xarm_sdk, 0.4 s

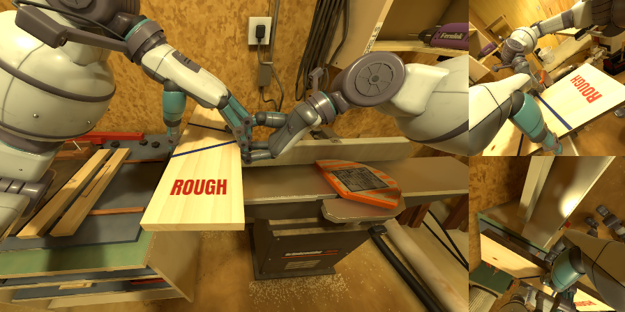R 560 1 1064, -1 100 0, -4 0 -100, 13, tips 21 40 153, 29 72 155, 5 74 154. L 515 57 1074, 0 1 -100, -1 100 1, 119, tips 22 7 154, 30 -134 150, 6 -134 152. Base. Head 0 40. Camera 257 0 1260, 77 0 -64, 0 -100 0
right.set_servo_cartesian([559.9, 1.0, 1064.4, -89.8, 2.4, 0.5])
right.set_gripper_position(91)
right.move_thumb(21.3, 39.8, 153.0)
right.move_index(29.2, 72.4, 154.8)
right.move_middle(5.0, 73.6, 154.4)
left.set_servo_cartesian([514.6, 56.9, 1073.7, 179.6, 0.1, -179.7])
left.set_gripper_position(850)
left.move_thumb(21.8, 7.5, 153.5)
left.move_index(30.4, -134.2, 150.2)
left.move_middle(6.0, -134.1, 152.1)
base.move(0.0, 0.0, 0.0)
head.move(-0.1, 40.1)

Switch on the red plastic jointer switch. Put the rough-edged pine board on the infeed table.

right.set_servo_cartesian([559.3, 1.0, 1065.0, -89.7, 2.4, 0.6])
right.set_gripper_position(0)
right.move_thumb(25.7, 72.7, 140.1)
right.move_index(28.9, 49.5, 145.4)
right.move_middle(6.6, 62.2, 149.2)
left.set_servo_cartesian([514.6, 56.8, 1073.3, 179.5, 0.2, -179.7])
left.set_gripper_position(848)
left.move_thumb(21.9, 8.7, 153.5)
left.move_index(30.4, -135.3, 150.1)
left.move_middle(6.0, -135.1, 152.0)
